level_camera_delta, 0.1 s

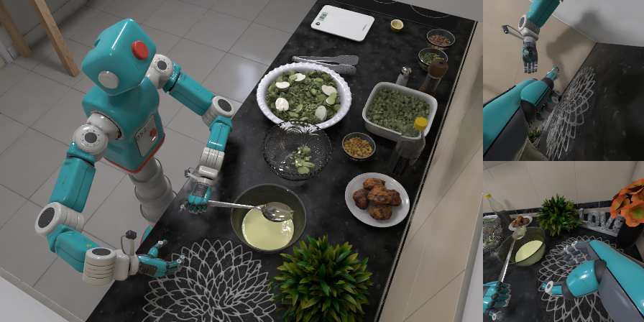R -190 836 350, 41 50 76, 79 23 -58, 41, tips 10 6 82, 14 56 82, 3 56 82, -8 56 81, -18 58 72. L -169 968 500, -10 84 -54, 32 54 78, 0, tips 36 -66 51, 15 -31 37, 3 -30 35, -8 -28 32, -20 -28 31. Camera 1936, -4 82 58, 100 4 0

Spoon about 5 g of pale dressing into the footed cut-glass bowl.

R500500500500500500501t500500500i500499500r500500500 L500500500500500499500t500500500i500497499m500497499r500497499l500498499
